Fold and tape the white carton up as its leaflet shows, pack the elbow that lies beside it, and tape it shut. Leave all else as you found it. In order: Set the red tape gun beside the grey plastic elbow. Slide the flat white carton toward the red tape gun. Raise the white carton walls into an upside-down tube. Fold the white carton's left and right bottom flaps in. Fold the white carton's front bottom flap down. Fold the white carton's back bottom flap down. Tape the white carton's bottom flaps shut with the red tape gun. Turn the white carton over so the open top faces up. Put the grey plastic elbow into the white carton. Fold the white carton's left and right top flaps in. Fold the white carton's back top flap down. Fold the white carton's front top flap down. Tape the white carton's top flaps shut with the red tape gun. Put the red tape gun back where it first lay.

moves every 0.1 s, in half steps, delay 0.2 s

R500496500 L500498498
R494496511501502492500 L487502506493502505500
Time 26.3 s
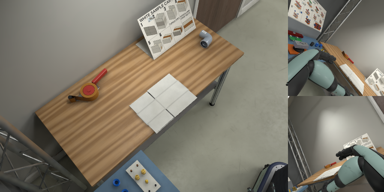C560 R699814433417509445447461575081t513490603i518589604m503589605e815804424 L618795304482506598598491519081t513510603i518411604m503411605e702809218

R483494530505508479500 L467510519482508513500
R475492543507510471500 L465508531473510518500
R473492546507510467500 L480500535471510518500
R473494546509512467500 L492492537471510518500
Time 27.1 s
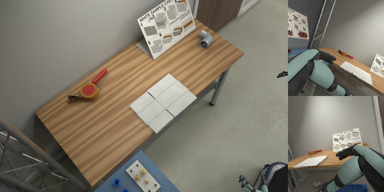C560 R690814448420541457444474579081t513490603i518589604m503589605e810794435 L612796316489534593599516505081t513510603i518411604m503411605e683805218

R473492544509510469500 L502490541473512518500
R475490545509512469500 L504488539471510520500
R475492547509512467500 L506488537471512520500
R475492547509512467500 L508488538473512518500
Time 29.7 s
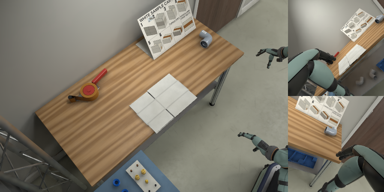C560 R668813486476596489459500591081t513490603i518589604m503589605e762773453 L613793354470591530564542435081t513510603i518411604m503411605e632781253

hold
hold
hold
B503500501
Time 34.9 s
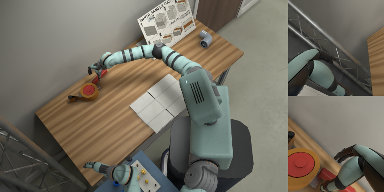C560 R416828475485597479420501560061t513503605i518575606m504576605e516779482 L439793325460591511587542475081t513510603i518411604m503411605e505780247

R496560514t500507500i500495500m500497500
R499550506t501517498i500488499m500493499
R502536500t500499500i500499500m500499500
R502518500
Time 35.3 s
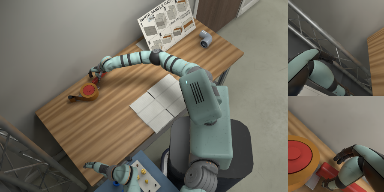C560 R413843480485597479420501560050t513509605i518571605m504573605e513786476 L439793325460591511587542475081t513510603i518411604m503411605e505780247

hold
R502496498
Ri500501500
hold
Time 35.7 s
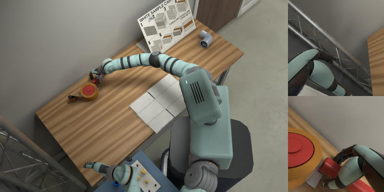C560 R413847480485597479420500560051t513508605i518571605m504572605e512789474 L439793325460591511587542475081t513510603i518411604m503411605e505780247

hold
hold
R502494498
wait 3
Rt500504500i500495500m500495500
hold
Ri500495500m500495500
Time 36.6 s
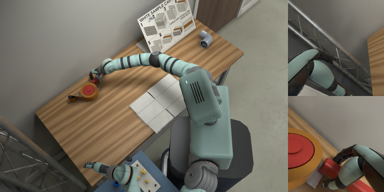C560 R413846479485597479420500560052t513507605i518571605m504572605e512789474 L439793325460591511587542475081t513510603i518411604m503411605e505780247

Rt500504500i500495500m500495500
Rt500504500i500495500m500495500
Rt500504500i500495500m500495500
Rt500504500i500495500m500495500
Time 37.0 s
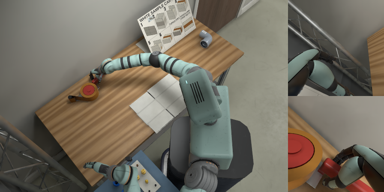C560 R413846479485597479420500560042t513511605i518565605m504566605e512789474 L439793325460591511587542475081t513510603i518411604m503411605e505780247

Rt500505500i500495500m500495500
Rt500505500i500495500m500495500
Rt500505500i500495500m500495500
Rt500505500i500495500m500495500
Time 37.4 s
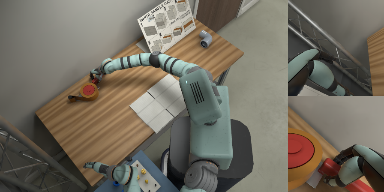C560 R413846479485597479420500560030t513516605i518559605m504559605e512789474 L439793325460591511587542475081t513510603i518411604m503411605e505780247

Rt500506500i500494500m500495500
Rt500506500i500499500m500494500
Rt500506499i500496499m500498499
Rt501516495i499489496m500495497
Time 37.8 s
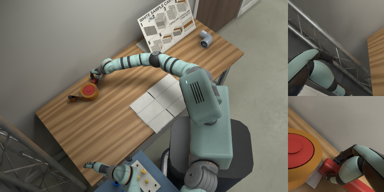C560 R413846480485597479420500560020t513522605i518554606m504554606e512788474 L439793325460591511587542475081t513510603i518411604m503411605e505780247

Rt502525490i499483493m500492495
Rt502527489i499482493m500491496
Rt503527489i499481493m500490496
hold
R504496501500502500500
Ri502481492m501490496
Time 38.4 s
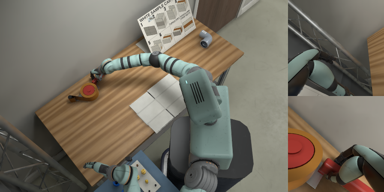C560 R413846479485597479420500560016t512524605i515552605m503553605e512789474 L439793325460591511587542475081t513510603i518411604m503411605e505780247

hold
R521492495502500498500
R554484488507500495500
R579476486509500493500e556480553
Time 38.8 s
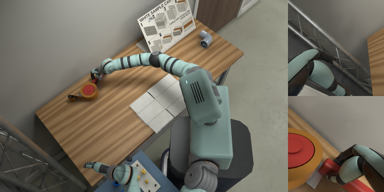C560 R414846479485597480421500561016t513524605i517552605m503552605e512789474 L439793325460591511587542475081t513510603i518411604m503411605e505780247

R587472485509498493500t500528489m501492497
R588474483507498491500
R586476483508500489500
R571472489510494489500
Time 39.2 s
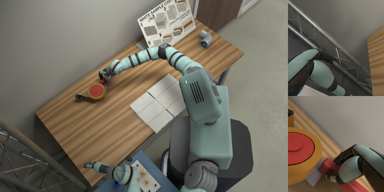C560 R430842477488598487421498561016t515523605i517551605m504551605e524785485 L439792325460591511587542475081t513510603i518411604m503411605e505780247

R545466497514480488500i499483493
R530464503516472486500
R524464504518470489500
R524462504518470489500
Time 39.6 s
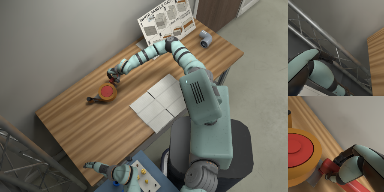C560 R443837476496600496415498553016t514523605i517551605m504551605e533779492 L439793325460591511587542475081t513510603i518411604m503411605e505780247

R526462504518470489500
R516464502518470491500
R499470494515472494500
R488476486514472498500t499529488m500493497
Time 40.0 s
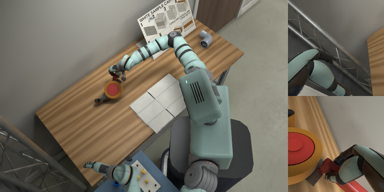C560 R448829478502599511405499533016t514523605i516551605m504551605e536771494 L439793325460591511587542475081t513510603i518411604m503411605e505780247

R484478485514470498500
R486476486514470498500
R486476486514470500500
R486476486514470500500
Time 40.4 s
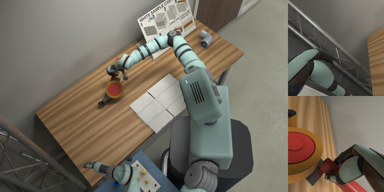C560 R445825476500597523401498511016t514523605i516552605m504551605e535769494 L439793325460591511587542475081t513510603i518411604m503411605e505781247

R486476486514470500500
R486476486514470500500
R488478488514472498500
R488478488514472498500
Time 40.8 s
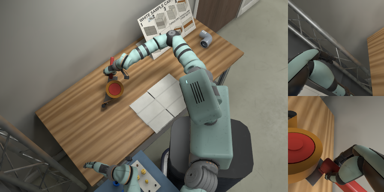C560 R441820473493594533401497487016t515523605i516552605m504551605e534768494 L439793325460591511587542475081t513510603i518411604m503411605e505780247

R486476486516470500500
R488480484514470502500t497529488m500494498
R491482480512470504500e492496497
R490484476509468505500e498494500
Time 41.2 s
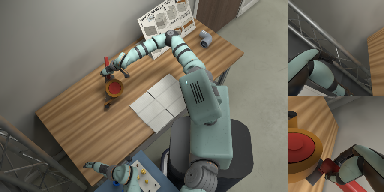C560 R437816471484590542406499465016t515523605i516552605m504551605e532767493 L439793325460591511587542475081t513510603i518411604m503411605e505780247

R490486474509468507500e498496500
R492488474509468507500
R492486474509468507500
R490486474509470507500
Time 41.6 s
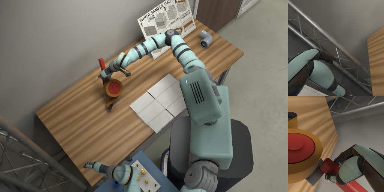C560 R434814466469585543417498444016t514523605i516552605m503551605e531766493 L439793325460591511587542475081t513510603i518411604m503411605e505781247

R490486476509468507500
R492486476509468507500
R492486476509470507500
R490486476509470507500
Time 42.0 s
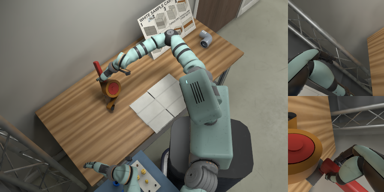C560 R431811460454580539433498425016t514523605i516552605m503551605e531766493 L439793325460591511587542475081t513510603i518411604m503411605e505780247

R490486476511468510500t497529488
R497488479508468511500
R509490483506470513500
R518490487506470515500
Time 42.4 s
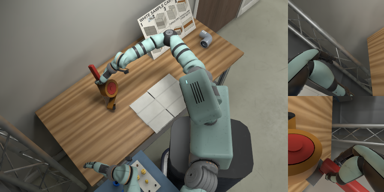C560 R428809455440574531453499412016t513523605i516552605m503551605e530766492 L439793325460591511587542475081t513510603i518411604m503411605e505780247

R522490487504470515500
R520490487504472515500
R518492487506472515500
R518492487505470517500
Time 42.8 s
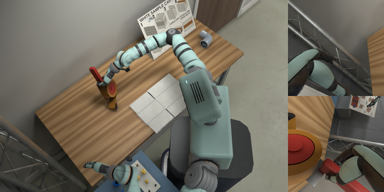C560 R431808452427566518474497403016t513523605i516552605m503551605e533765494 L439793325460591511587542475081t513510603i518411604m503411605e505780247

R518492487503470517500
R518492487503472517500
R518492487505472517500e512536498
R526480492503474521500e520532499
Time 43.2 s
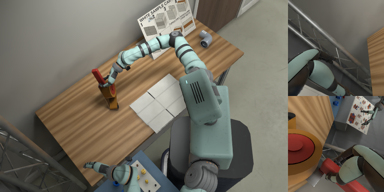C560 R434806448417556502496498400016t513523605i516552605m503551605e538772495 L439793325460591511587542475081t513510603i518411604m503411605e505780247

R538464500500478526500e540532504
R551456508497482530500e554534504
R557456513495484532500e559548499
R560456519496488526500e557550495
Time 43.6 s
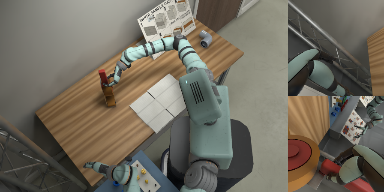C560 R440801447409540487514499401016t511523605i516552605m503552605e544779495 L439793325460591511587542475081t513510603i518411604m503411605e505780247

R563462526e557536495
R564466532501498504500e559520497
R567470537e561512497
R571474537e562516493
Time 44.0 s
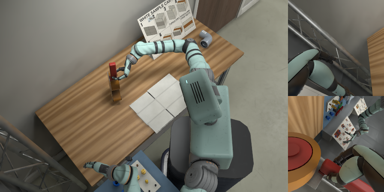C560 R453792452406527479521499402016t511523605i516552605m503553606e558788495 L439792325460591511587542475081t513510603i518411604m503411605e505780247

R571472537e560512491
R554478529e545500495
R524488512
hold
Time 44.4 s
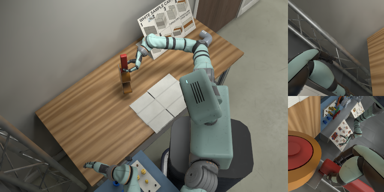C560 R468787461406526479521499402016t510524605i516552605m503553606e573790494 L439792325460591511587542475081t513510603i518411604m503411605e505780247

hold
hold
hold
Rt502528488m500491496
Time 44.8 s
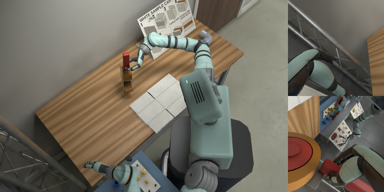C560 R470787462406526479521499402016t510524605i516552605m503553606e575790494 L439793325460591511587542475081t513510603i518411604m503411605e505781247

R507496497
hold
hold
hold
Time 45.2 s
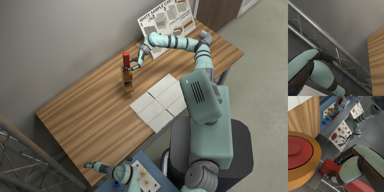C560 R470787462406526479521499402016t511524605i516552605m503552605e576790494 L439793325460591511587542475081t513510603i518411604m503411605e505780247

B499500497
B495498489
B490496478
R508494501 B485495466
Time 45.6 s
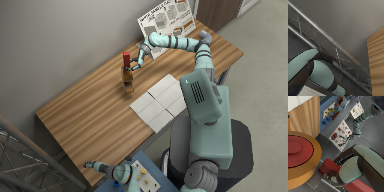C560 R471787463406527480521499402016t511524605i516552605m503552605e576790494 L439793326460591512587542475081t513510603i518411604m503411605e504781247

B480494455
B476492446
B473491438
B469491431
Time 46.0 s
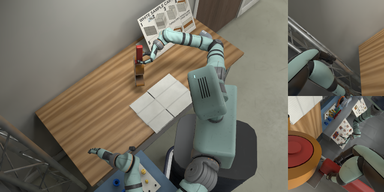C560 R491787475404527491509499400016t511524605i516552605m503552605e596790494 L443793343461591516584542465081t513510603i518411604m503411605e500780256

B467491426
B466490424
B466490424
R501494496502502500500 B467490425
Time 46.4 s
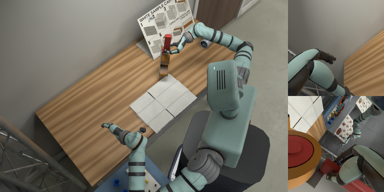C560 R531787493404526512488499401016t511524605i516552605m503552605e636790488 L456793374466591524574542447081t513510603i518411604m503411605e493780275

B468491429
R499496496 B470491434
B474492440
B478493449
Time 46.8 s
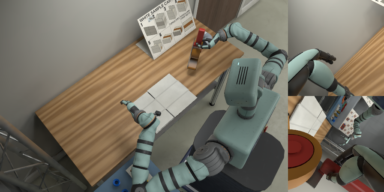C560 R577787501410526534465500406016t511524605i516552605m503552605e678790473 L477793402472591531560542432081t513510603i518411604m503411605e490780297

B482494459
B486496470
B492498482
hold
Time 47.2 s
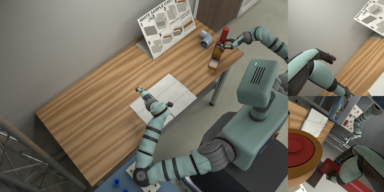C560 R607787500415526547452500412016t511524605i516552605m503552605e705790456 L493792417477591535550542424081t513510603i518411604m503411605e492781313

hold
Rt502527489
hold
hold
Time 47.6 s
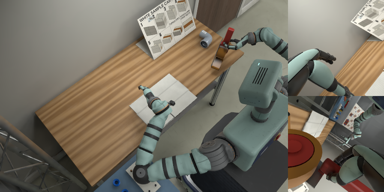C560 R610787500417527548450500413016t511524605i516552605m503552605e710790452 L495793419478591535548542423081t513510603i518411604m503411605e492781317

hold
hold
hold
R498500498
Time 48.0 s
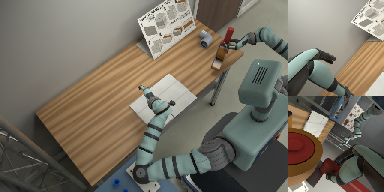C560 R610787500416526548450500413016t513524605i516552605m503552605e710790452 L495792419477591535548542423081t513510603i518411604m503411605e492780316

R490520500499500496500
R481544503497498493500
R477554505497498493500
R477552505495500491500
